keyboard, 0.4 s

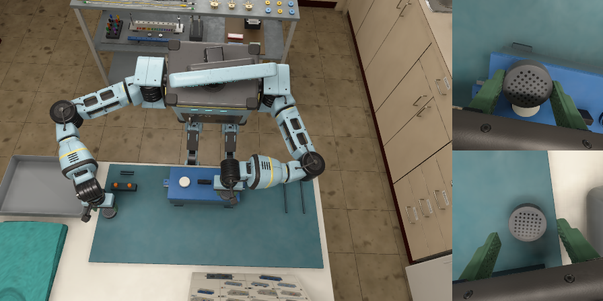R -431 1286 415, 0 100 -1, -100 0 1, 74. L 70 1220 471, 0 100 -1, -100 0 3, 58. Base. Camera 1358, 5 88 48, 100 -5 0

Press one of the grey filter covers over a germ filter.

L> a8 f4 w37 x10
